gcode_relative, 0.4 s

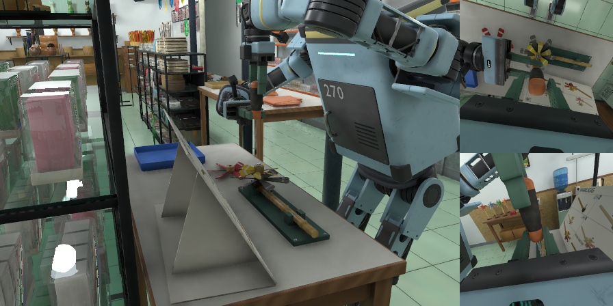R 384 -8 232, 2 100 0, 100 -2 0, 26. L 380 -7 303, 1 1 -100, 2 100 1, 46. Base. Camera 800 932 432, -32 -90 -29, -94 34 -2

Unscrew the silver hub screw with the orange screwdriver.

T1 G91 G1 X0.0 Y0.0 Z0.0 A0.0 B0.0 C0.0 S0.0
T2 G91 G1 X-0.3 Y-0.3 Z-33.1
